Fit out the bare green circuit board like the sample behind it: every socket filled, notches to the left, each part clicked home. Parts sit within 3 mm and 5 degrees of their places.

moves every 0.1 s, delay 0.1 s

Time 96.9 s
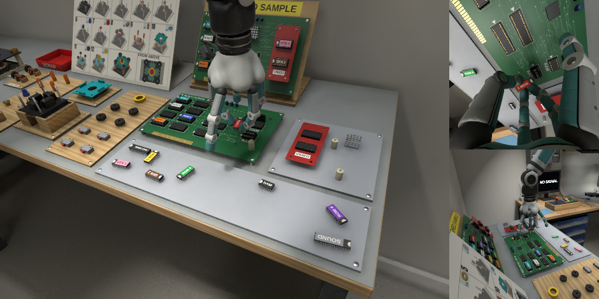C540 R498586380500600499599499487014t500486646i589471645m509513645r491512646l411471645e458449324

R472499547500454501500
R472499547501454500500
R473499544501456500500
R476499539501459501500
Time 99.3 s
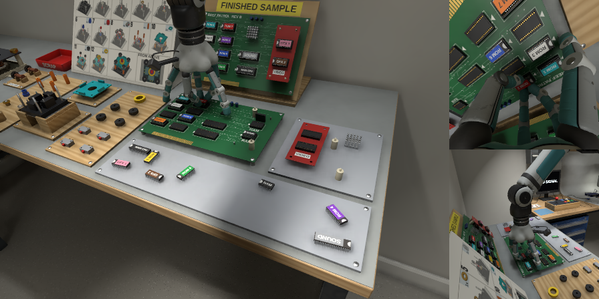C540 R478595416500600500545500589014t500485646i589471645m509512645r491512645l411471645e449470341

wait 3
Rt500504498m500497499r501497499
R500499498t500499500m500499500r500499500
Rm500501500r500501500
Rm501501500r499501500
Rt500500499
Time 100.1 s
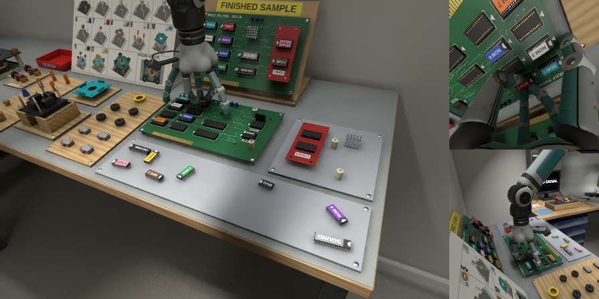C540 R478595416500600500545500589016t500484646i589471645m510513646r491513646l411471645e449470341

hold
Rt500499500
R500496499
R500494499r498500499
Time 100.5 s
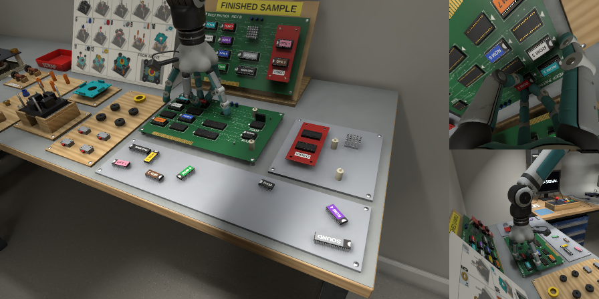C540 R478595416500600500545500589018t500483646i589471645m510514646r490514646l411471645e449469341

R500492499i503499499r499500500l497499499
R500492498t500499500i512496493m500501500r499501500l488496493
Rt500498500i516495490r500502501l487496492
Ri516495489m501502501l487496492
